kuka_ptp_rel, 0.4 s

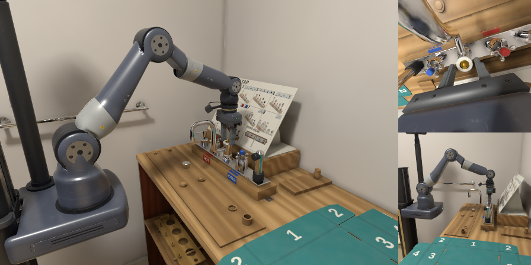R joints -4 48 62 0 69 4, 615 42 139, 0 0 -100, -1 100 0, 47. Torso joints 550. Base. Camera 51 -730 510, 46 82 -34, 87 -49 -1

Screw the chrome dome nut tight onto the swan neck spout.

PTP_REL {A1 -1.36, A2 -2.29, A3 -0.52, A4 -0.01, A5 2.81, A6 1.37}
